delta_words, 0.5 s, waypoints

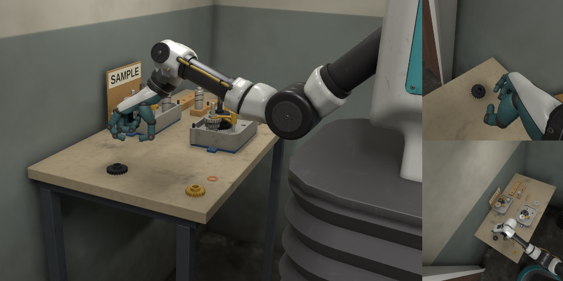R -171 401 1006, -1 99 -14, -100 1 8, 18, tips 17 24 106, 17 70 107, 6 44 74, -10 41 66, -21 39 60. Base. Camera 1261, 1 36 93, 100 -4 0

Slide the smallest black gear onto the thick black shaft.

R left 29 down 34 near 31 ccw 2t500500500i500500500m500500500l500500500 B500500500
